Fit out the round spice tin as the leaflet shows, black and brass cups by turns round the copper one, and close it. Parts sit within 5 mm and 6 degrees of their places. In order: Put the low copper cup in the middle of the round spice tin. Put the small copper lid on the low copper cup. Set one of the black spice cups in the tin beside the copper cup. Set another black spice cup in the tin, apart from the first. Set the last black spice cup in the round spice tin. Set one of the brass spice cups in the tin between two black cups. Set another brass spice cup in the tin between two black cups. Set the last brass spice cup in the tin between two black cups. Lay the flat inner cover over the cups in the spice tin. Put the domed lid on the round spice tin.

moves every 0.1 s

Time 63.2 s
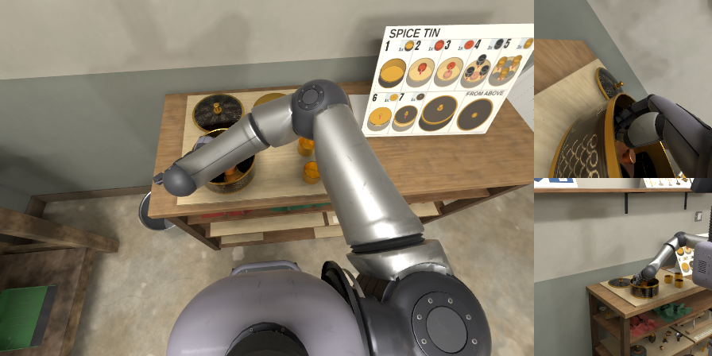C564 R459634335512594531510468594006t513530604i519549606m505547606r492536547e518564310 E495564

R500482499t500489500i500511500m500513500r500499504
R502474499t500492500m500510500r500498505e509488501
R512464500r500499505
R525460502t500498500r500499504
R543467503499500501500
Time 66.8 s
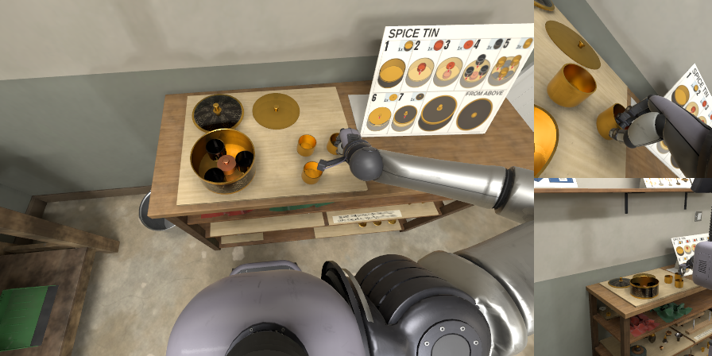C564 R552635341503597525512474596002t513530605i520544606m506545606r492534555e603567266 E495564

Rt500503499i500497499m500498499
Rt501507497i499496498m499497498r500500499
Rt501511496i498494498m499495497r500500497
R499498500
R499492500
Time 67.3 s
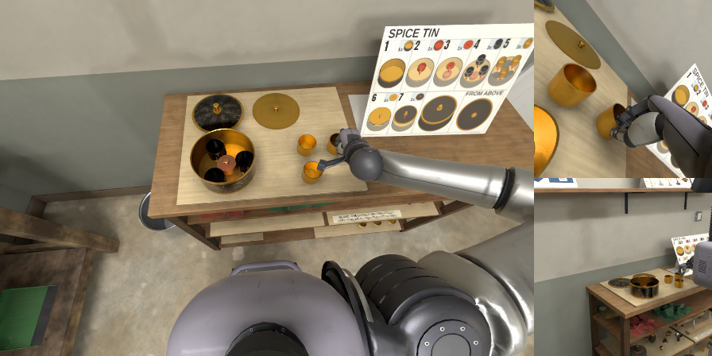C564 R552635341503597525512474596000t513531604i520543606m505544605r492534553e603567266 E495564

R498484500i499494498r500500498
R495473499r500500498
R488464499
R472459497r500500498e495488511
R456462496
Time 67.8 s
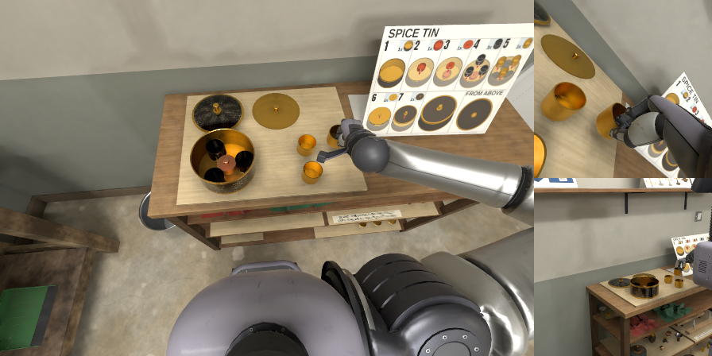C564 R548624341503597526512474596000t512531605i520542606m505544605r492534550e603565265 E495564

R441471495
R434480496r500501498
R430487495
R430489494e441473557
R430490494e437478550
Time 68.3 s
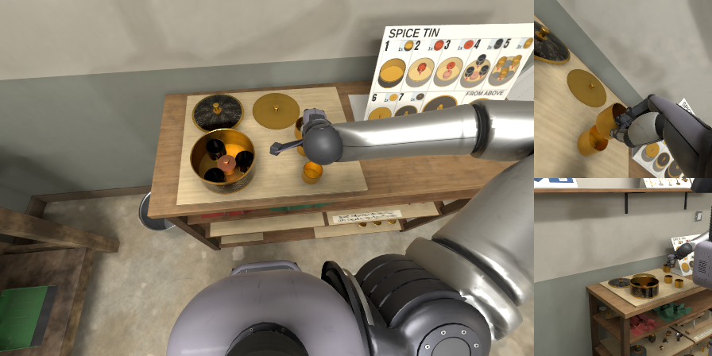C564 R521615339503597525512474596000t512531605i520542606m505544605r492535548e585550289 E495564

R430490494r500501499e434484543
R430490494e432487536
R429490493e432493530
R430491493e434498524
R433493493
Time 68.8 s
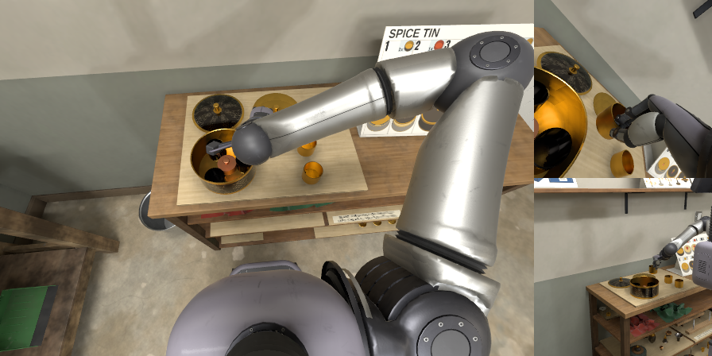C564 R491611337503597525512474596000t512531605i520542606m505544605r492536547e556545305 E495564

R444498494
R456502495
R474506497
R488507498
R497506499
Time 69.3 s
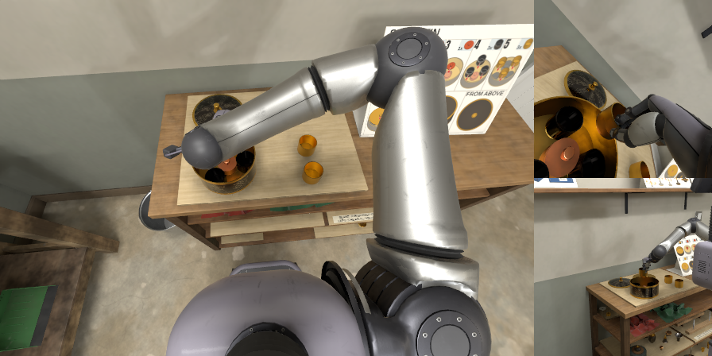C564 R474612335503597525512475596000t512531605i520542606m505544605r492536547e539546309 E495564

hold
hold
Rt503511496
hold
hold
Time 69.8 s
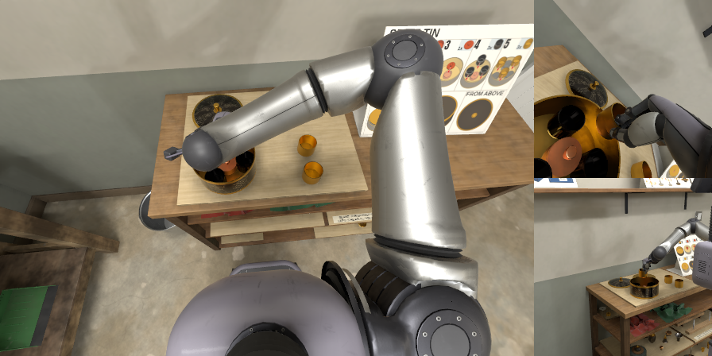C564 R474613335503597525512474596000t513531604i520542606m505544605r492536547e539547309 E495564

R501506501499500499500
R501514502498500498500
R501521503
R501523502
R501521501
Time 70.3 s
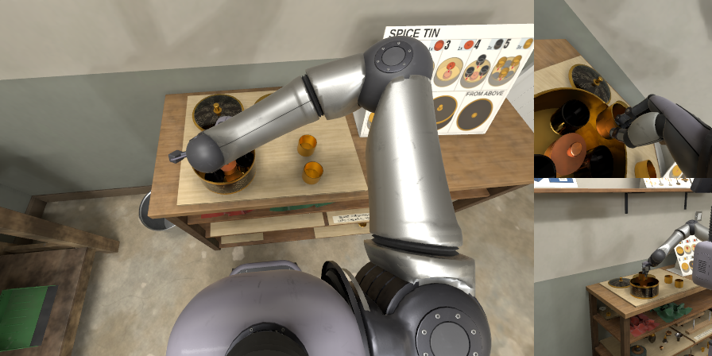C564 R474619336505597523511476596000t513531604i520542606m505544605r492536547e538550310 E495564

R501517500
R500517500
R500519499
R499522499e496517504
R499523499e494516503
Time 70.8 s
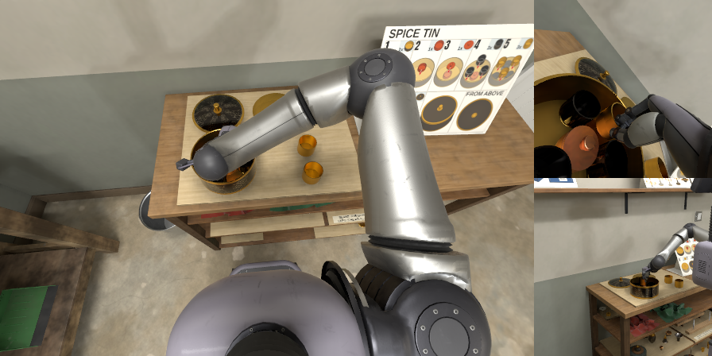C564 R474628336505597523511476596000t513531604i520542606m505544605r492536547e536555311 E495564

R500521499e496516503
R500516499e497511502
R500508499e498506501
hold
hold
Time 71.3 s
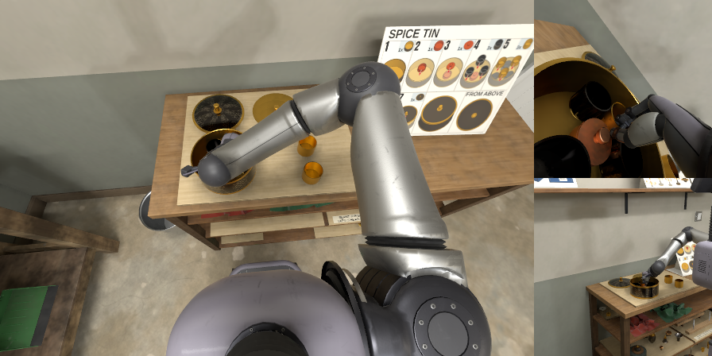C564 R474634336505597524511476596000t513531604i520542606m505544605r492536547e534559312 E495564

R500499500t501508498i499496499m500497499
R500498500t500503499i500499499m500499499
R500497500t500499500i500501500m500501500
R500496499t500498500i500503501m500502500
R499494499t501498500i500506502m500503500
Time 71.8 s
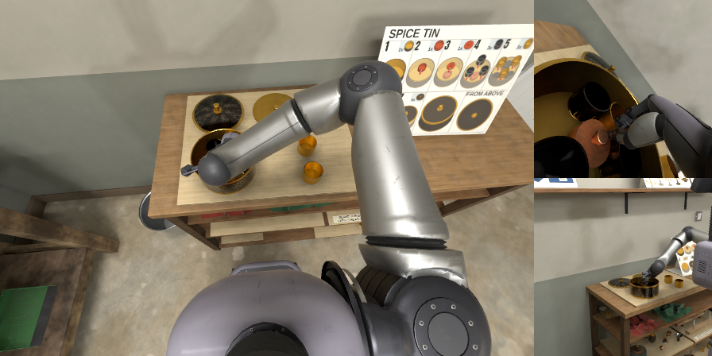C564 R475634336505597523511476596003t512528605i520542605m505546606r492536547e535559312 E495564

R499490499t501497500i501508502m500504500
R500482499t500496500i500511501m500506500r500499504
R502473500t500499500i500509500m500504500r500499505
R512465501500497500500t500501500i500504498r500500506
R526463501500494500500r500499505
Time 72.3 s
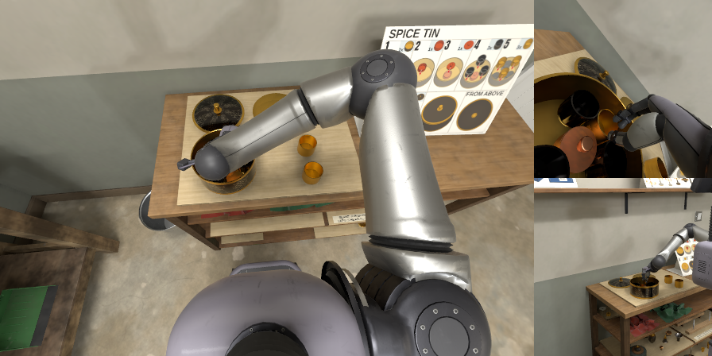C564 R476625336505597524511476597014t513526605i520552607m505551605r492535552e538553311 E495564

R544472502501489500500i500500499
R558485503501485500500r500499502e577487479
R566498503500483501500e586499471
R568504503500482501500e588508461
R568507502500483501500e586512450
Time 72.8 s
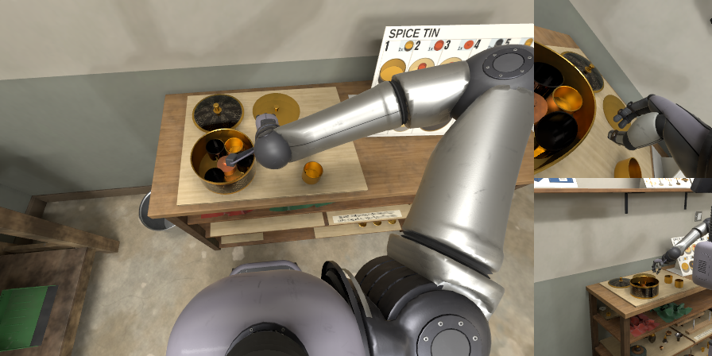C564 R496619338499597525493475597013t513527605i520552606m505551605r492534555e570548301 E495564

R567508502501483500500e580519440
R565510502500485500500e570525435
R561512502500486501500
R549515502500487501500
R535517501501489501500
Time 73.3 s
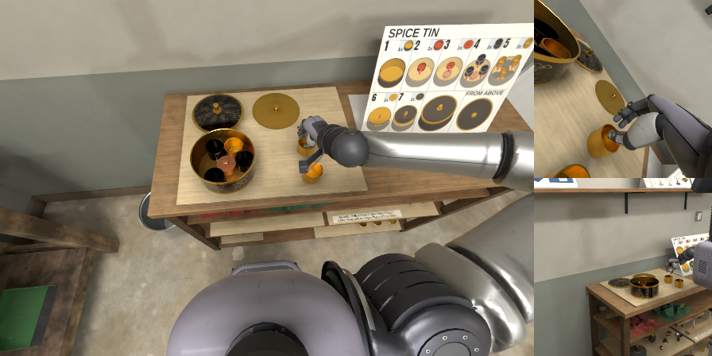C564 R526624339492597524468475591013t513527605i520552606m505551605r492534555e598558274 E495564

R519515501501493500500
R508512500
R502507500
hold
hold
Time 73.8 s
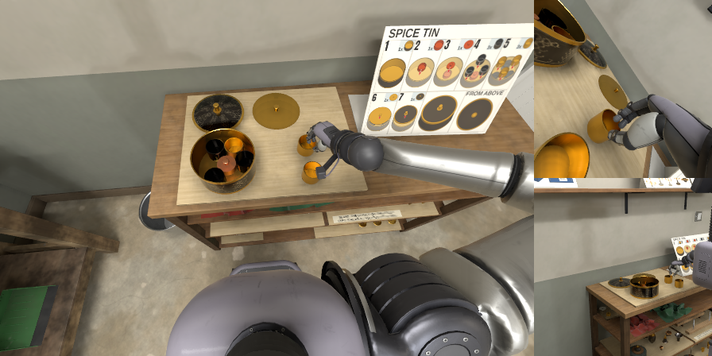C564 R532628339490597524463474589013t513527605i520552606m505551605r492534555e602562269 E495564

hold
R498504500
R498509501
R498513501
R499513500499499500500
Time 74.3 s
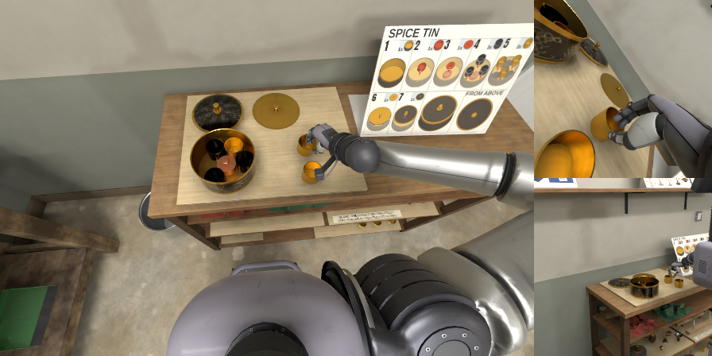C564 R532632340490597524463474589013t513527605i520552606m505551605r492534555e601562270 E495564

R499512499
R499510499
R499507500
R499503500
hold
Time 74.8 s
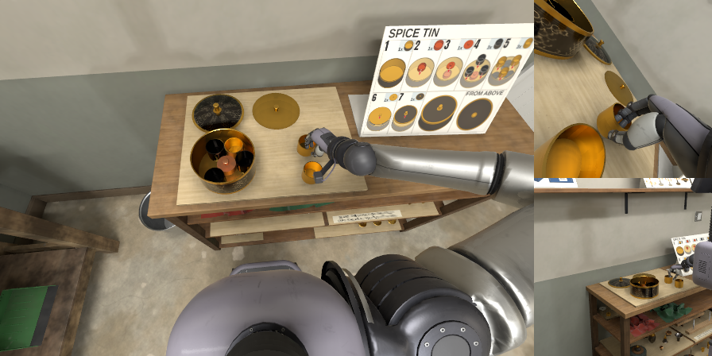C564 R532635340490597523462475589013t513527605i520552606m505551605r492534555e600563272 E495564

hold
Rt500505500i500494500m500495500
R499499500501501500500t500506500
Rt500506500i500493500m500494500
R499500500t500506500i500493500m500494500
R499500500500500500500t500502499i500496499m500498499
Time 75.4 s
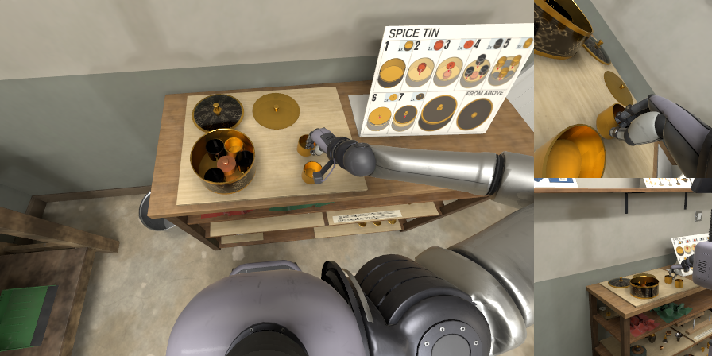C564 R532635340490596524463474589002t513532605i521546607m506546606r492534555e600563272 E495564

Rt500506498i499496498m500498498
Rt501511496i498497498m499496497r500500498
R499499500t502513495i499499499
R499494500i500500499r500500497
R499486499t502511496i500500499m500495497
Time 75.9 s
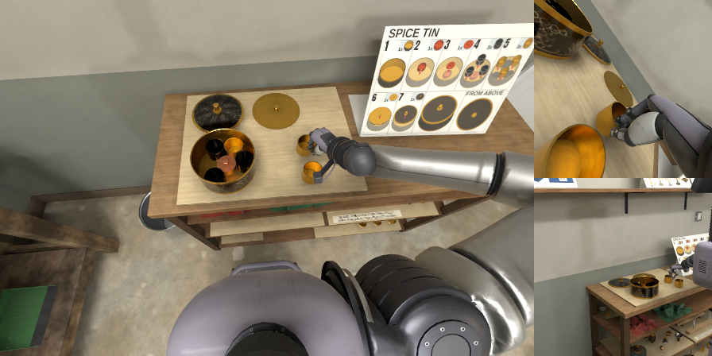C564 R531635340490597524463474589000t512532605i519542605m505546605r492534553e600563272 E495564

R497475499i500499498r500500498
R494465498500499500500
R485460497500496500500t502511496r500500498e501486494
R476460496500492500500
R465466494500487500500i499495499r500500498
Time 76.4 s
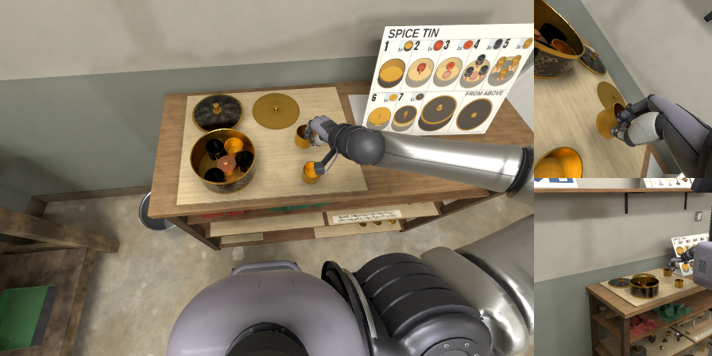C564 R529623339489597524461474588000t513533604i520545605m506546605r492534550e601558270 E495564

R457473493500482500500
R449481491500478500500
R444486490500477500500t501509497r500501499
R441489489500477500500
R441490489500477500500e465477531
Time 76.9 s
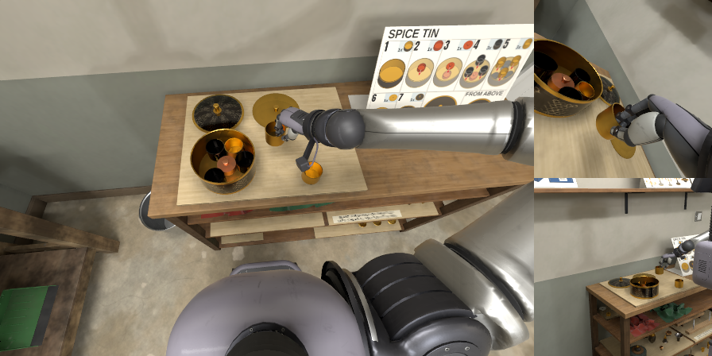C564 R506613335483597519435474571000t513533604i520545606m506546605r492534548e590545281 E495564

R441490489500477500500r500501499
R441490490500477501500
R440490489500478501500
R440491489500478501500
R441494489500479500500
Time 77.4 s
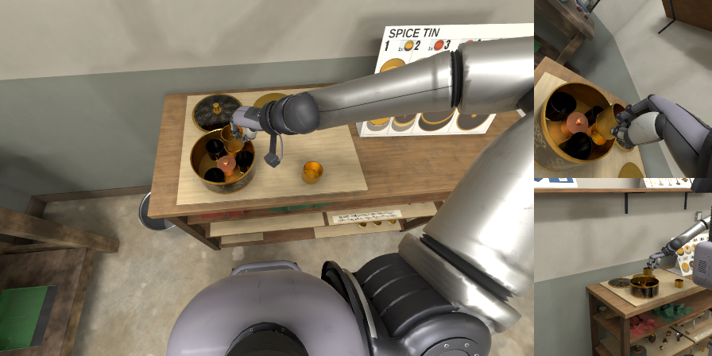C564 R480609331477597512415474545000t513533604i520545606m506546605r492535547e570534293 E495564

R444497490500479500500
R455504492500482500500
R468510494500486501500
R483513496500492501500
R494511498
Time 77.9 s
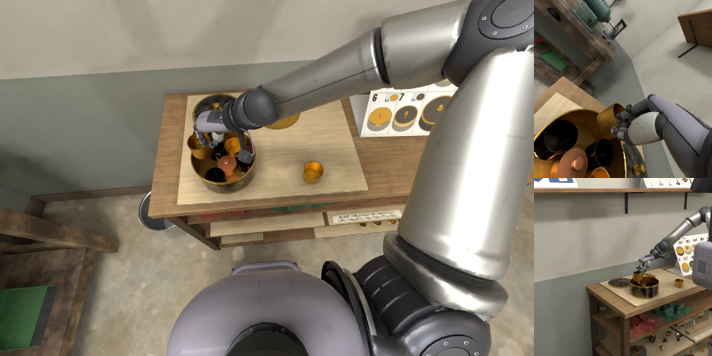C564 R463611327475597506406474523000t513533604i520545606m506546605r492535547e551531299 E495564

R499506499
hold
hold
hold
hold
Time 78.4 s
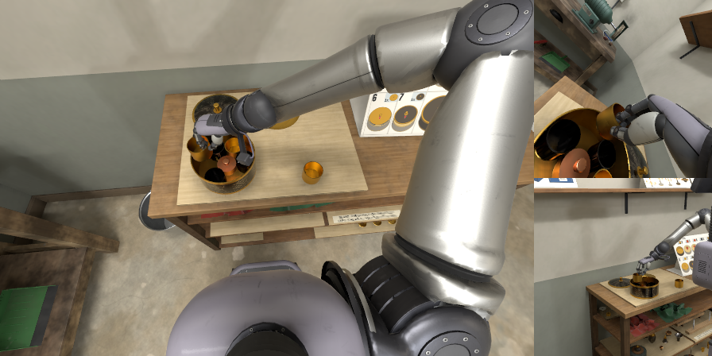C564 R462613327475597506406474522000t513533604i520545606m506546605r492535547e552533300 E495564

R498507498504500502500
R497515497507500503500
R497522498506500503500
R498524500504500502500
R498521499
